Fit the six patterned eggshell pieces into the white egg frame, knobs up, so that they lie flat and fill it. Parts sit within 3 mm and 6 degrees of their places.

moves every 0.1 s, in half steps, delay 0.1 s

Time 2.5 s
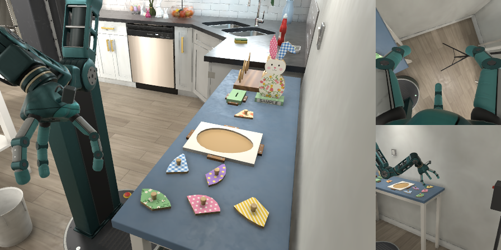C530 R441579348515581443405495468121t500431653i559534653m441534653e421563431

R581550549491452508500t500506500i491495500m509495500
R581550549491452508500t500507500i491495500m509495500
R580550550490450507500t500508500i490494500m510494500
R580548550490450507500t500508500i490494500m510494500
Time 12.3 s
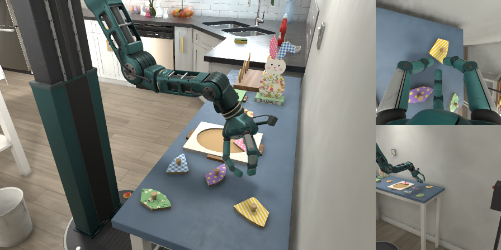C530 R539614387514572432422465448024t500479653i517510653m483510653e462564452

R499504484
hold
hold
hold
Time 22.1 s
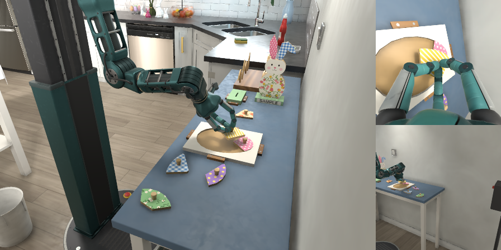C530 R536615451570572502538465415002t500494648i510506651m492505650e443573465

R507526539501466502500
R501520516t500517489i470483475m527484477
R499510503t500513492i475485480m523487482
Ri476486481m522487483
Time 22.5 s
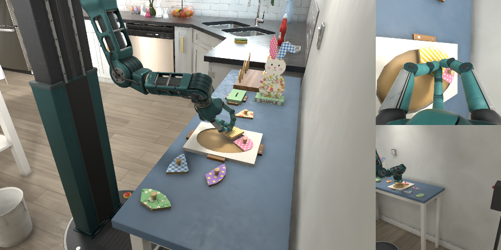C530 R537620458567572516555466424002t500494648i510506652m492505650e449571463

R500500500
hold
hold
R499502498499498498500
R498508497
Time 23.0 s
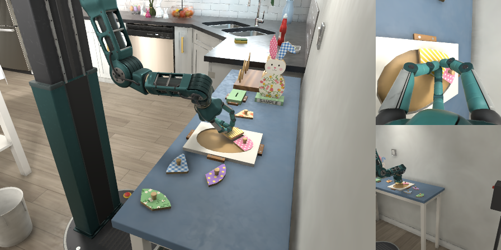C530 R537621458567572516555466424002t500494648i511506652m492505650e449571464

R499512498497498499500
R500514500
R502512499
R503508501
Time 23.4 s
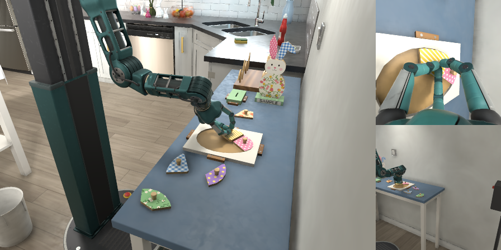C530 R537623458567572516556465425002t500494648i511506652m492505650e449571463

R504506502
hold
R502500499
R502500499
R500502500
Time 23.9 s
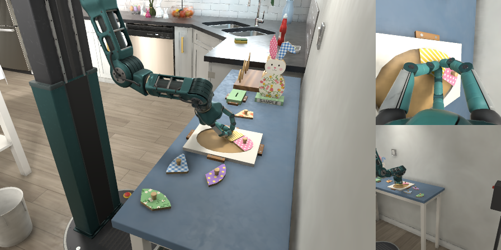C530 R538624458567572516556465425002t500494648i511506652m492505650e449571463

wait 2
Rt500512493i478487483m520489485
Rt500505497i489494493m509495494
Rt500499500i501500500m499500500
hold
Rt500498500i501501500m498501500
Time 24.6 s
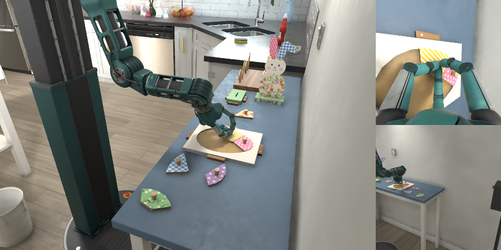C530 R538625458567572516556464425004t500493648i512507652m491505650e449571463

Ri501501500
hold
Rt500499500
Rt500500501
Rt500501500
Rt500501500
hold
Ri501500499
hold
R497496499
R492488496
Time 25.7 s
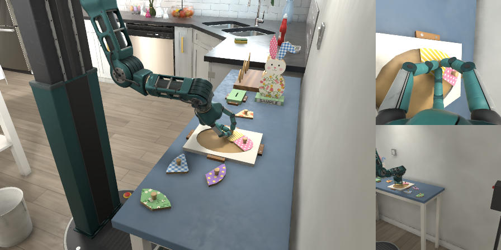C530 R538625458567572516556464425007t500491649i513508651m490506650e449571463

R474470479500506500500t500497501i501500501m498501501
R449450457500518500500t500494502i502501501m496502501
R435450428500532500500t500490503i504502501m494504502
R432466403501544502500t500492503
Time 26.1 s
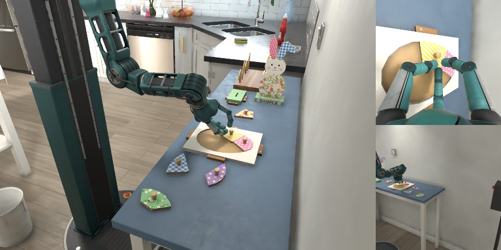C530 R532618453568572512552464422011t500489649i514508652m488507651e444572464

R435480389501552502500t500494502m496502501
R442492385501554502500
R448500388501554502500
R456504395500552500500
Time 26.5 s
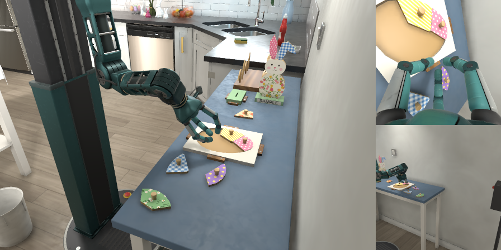C530 R518613430567573488521466408023t500480652i517510652m483510652e436574465

R470506419500540500500
R487510448498524501500
R498510472498512501500
hold
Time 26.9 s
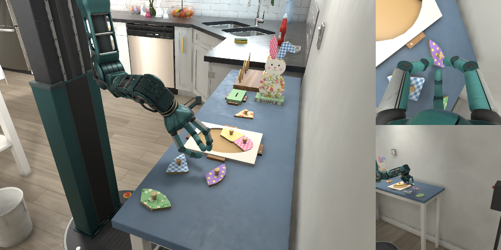C530 R511614412561573470494466406023t500480652i517510652m483510652e434574464

hold
R500500500
hold
R503504498
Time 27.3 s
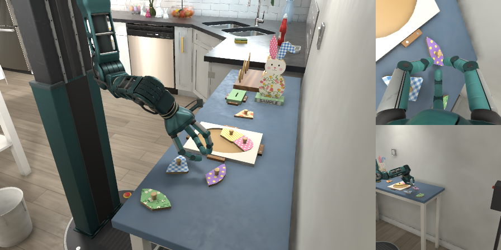C530 R511615410560573469492466406023t500480652i517510652m483510652e435574464

R509510496
R518520490
R526530485
R532536483
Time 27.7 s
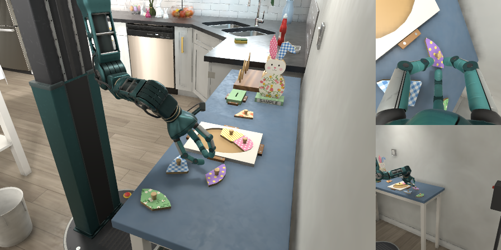C530 R514618409561573469492466406023t500480652i517510652m483510652e436573462

R530538484
R524530486
R518520490t500501500
R509512496t500505500i496498500m504498500
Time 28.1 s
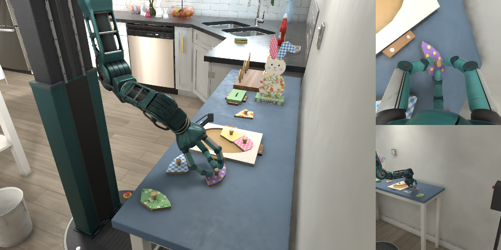C530 R519625406560573469493466406023t500480652i517510652m483510652e441572457

R503504498
R502504499t500504500m504498500
R502502499t500504500i496498500m504498500
Rt500499500i496498500m500500501
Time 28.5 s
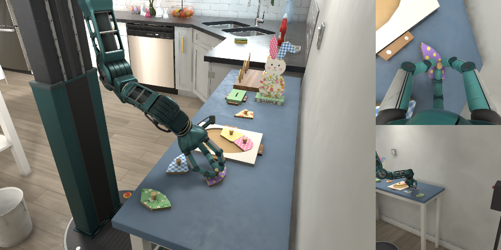C530 R521626405561573469492466406014t500486652i514508652m486508653e442571456

Ri496498500
Rt500508496i490494494m511494494
R500502500t500520490i477486483m525486483
Rt500529481i466480469m535480469
R500498500m535480469
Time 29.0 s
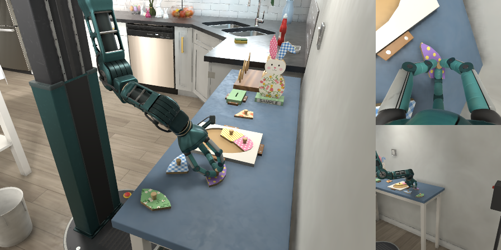C530 R521626405561573469492466406009t500488651i511506651m488507652e442571456

R500494500500502500500t500522485m529483474
R503488501500520500500t500516490i470483474m526485478
R504484499500542500500t500512493i475486480m522488484
R506486498500560500500t500512494m522488484
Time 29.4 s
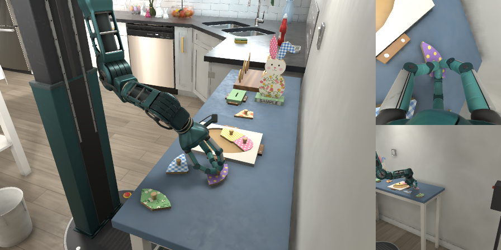C530 R521625404557573462483466408002t500493648i510506651m491505650e441572458

R507490500500572500500m522489484
R507496500500574500500t500514492i472484477m525487481
R508502497499572498500t500517489i469483472m528486477
R507508496499562498500t500520486i466481468m531484473
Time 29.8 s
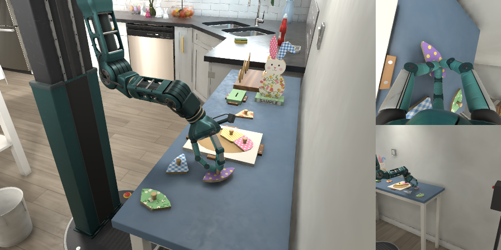C530 R522623404530573439439466429002t500493649i510506651m492505650e440573464

R506510498500552500500m531484473
R503510501500534500500t500518488i471483475m527484477
R501512502499514498500t500514492i476486481m522487483
R500510500t500510494i479488484m519489486
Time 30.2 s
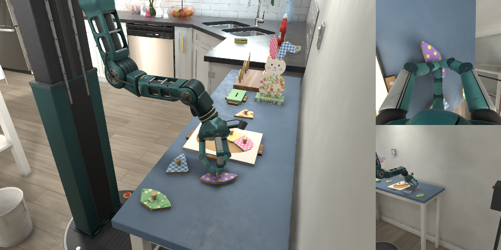C530 R522625403509573432419466452002t500494648i510506651m492505650e444572465

Rt500500499i491495493m507496495
R500502500t500489503i503502500m495503501
Rt500487504i507504501m491505502
Rt500487504i507504501m490506503
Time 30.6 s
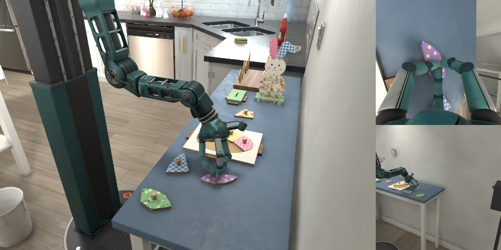C530 R522626403509573432419466453008t500488650i512507651m490506650e445572465

Rt500494502i507504502
Ri502501501m498501501
hold
Rt500497501
R499498503
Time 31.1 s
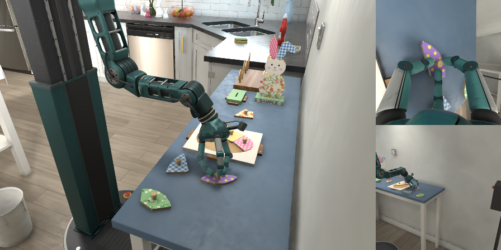C530 R522626403509573432419466453023t500481652i518510653m483510652e444572465

R499494506m499500500
R494484509500490500500t500497501
R489476512500474500500t500500501
R484478508501456502500t500501500
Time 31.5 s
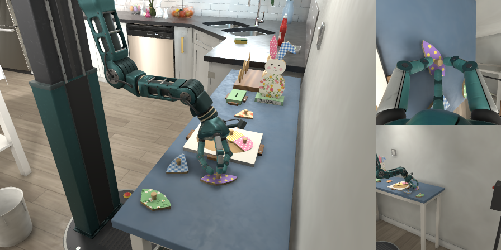C530 R522624404511573432420466450025t500478653i518510653m482510653e443573465

R479482502501444502500
R479488497500434500500
R481492493500430500500
R484492491502432499500
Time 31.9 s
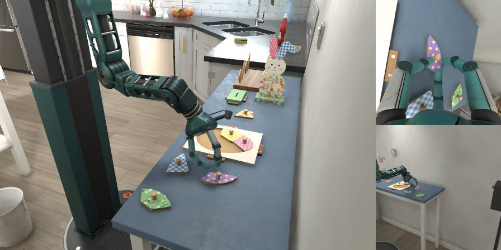C530 R518620406536573442446466423025t500479653i518510653m482510653e436574466

R486494493500436500500
R488498493500452500500
R494500494500470500500
R498500497501484502500
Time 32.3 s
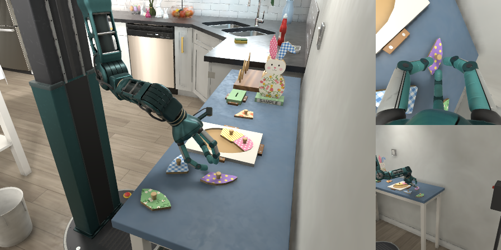C530 R515619405559573464485466407025t500479653i518510653m482510653e438573460

hold
hold
R505508497498500501500
R512514492
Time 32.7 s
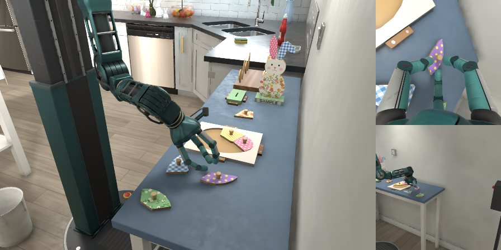C530 R515619405561573469492467406025t500479653i518510653m482510653e439572458

R521522488
R526528485
R523526487
R514518493t500504500i497498500m503499500
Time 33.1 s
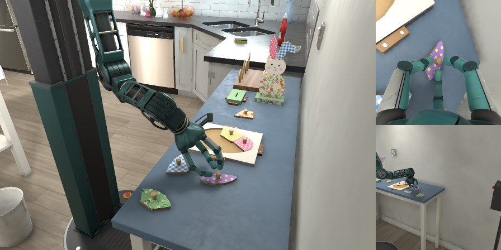C530 R519624402561573469493466406025t500479653i518510653m482510653e442571455

R507510496t500506500i495497500m504497500
R502506499t500505500i495497500
Rt500505500i495497499m505497500
Rt500505500i494497499m505497500
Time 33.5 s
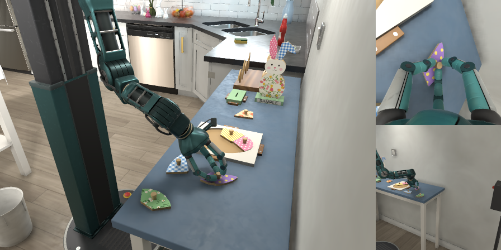C530 R521626401561573469493466406015t500485652i514508653m485508653e444570453

Rt500504498i492495496m507496497
Rt500516491i478487485m521488486
Rt500526482i467481471m532481472
Rt500528480i464479467m535480468
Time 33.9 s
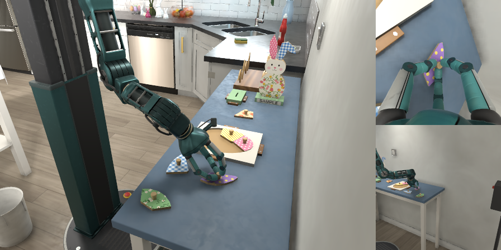C530 R521626401561573468493466406009t500488652i511507652m488507652e444570453

R500502500t500524483i469482473m531482473
R500492500t500520486i466481469m530483473
R501478504500504500500t500520487i466480468m530483473
R499456527500520500500t500515491i470483475m525486479
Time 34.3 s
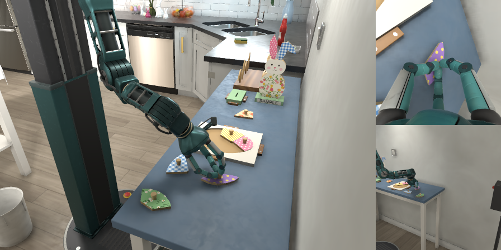C530 R521625401560573468492466406002t500494648i510506652m491505650e444570453

R496440555500538500500t500512494i474485480m522488484
R494450581498554501500t500513493i472484478m524487482
R494470591498564501500t500516490i469483473m527486478
R494484591499564498500t500518488i466481469m530484474
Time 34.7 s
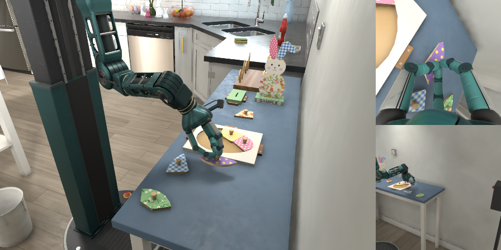C530 R520615414546574451464465414002t500493649i510506652m491505650e437574465

R494494584499560498500i467481469m529485475
R495500578499556498500t500512493i473485477m523488482
R495504575501552497500t500515491i473485478m523487481
R494508577502554499500t500517488i470483474m526485477
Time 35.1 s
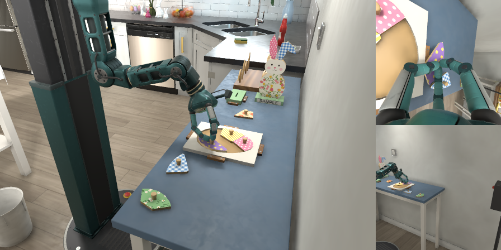C530 R518613431521573435430465438002t500494648i510506652m491505650e430575473

R497512577502556499500t500520486i467481470m529483474
R498522569499552498500t500521485i466480468m531482472
R496532555499542498500
R497528531502524499500
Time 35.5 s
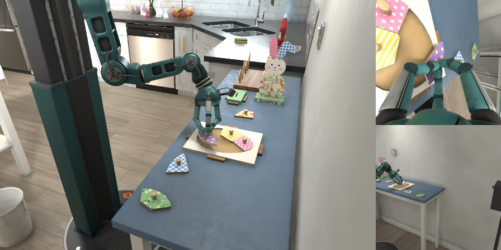C530 R517617447496572431411465469002t500494648i510506652m491505650e437574475

R498520511503508501500t500519487i468482471m528484475
Rt500514491i474485479m522487482
Rt500513492i475485480m522487483
hold
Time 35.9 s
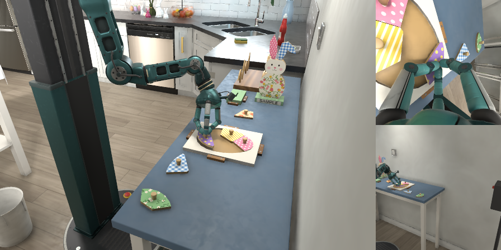C530 R516621450491573432410466475002t500494648i510506652m491505650e440574476

hold
R500506500498500501500
R500510500495498503500
R500514500
